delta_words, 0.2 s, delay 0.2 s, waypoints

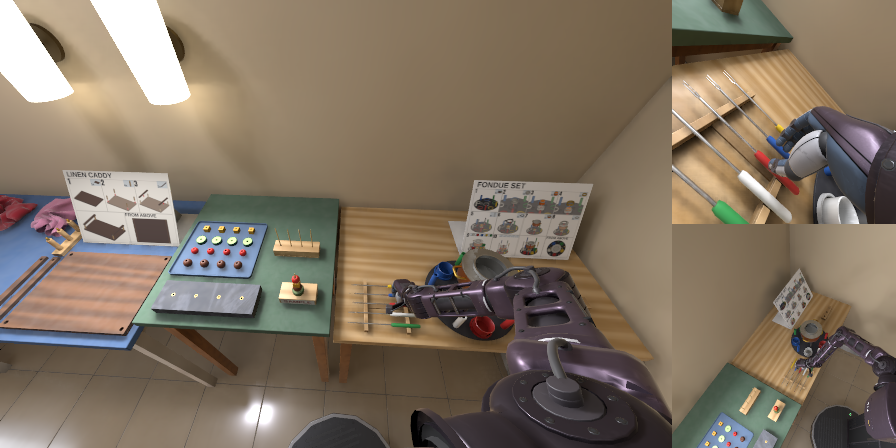R 198 763 372, 0 100 0, -6 0 100, 18, tips 13 24 104, 18 55 105, 3 55 105, -10 55 102, -23 57 92. Base. Head -17 47. Camera 821, 0 73 68, 100 0 0

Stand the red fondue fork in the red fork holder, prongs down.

R left 1 down 29 near 2 tipaway 0 open 1t500500500i500500500m500500500r500501500l500500500 B500500500
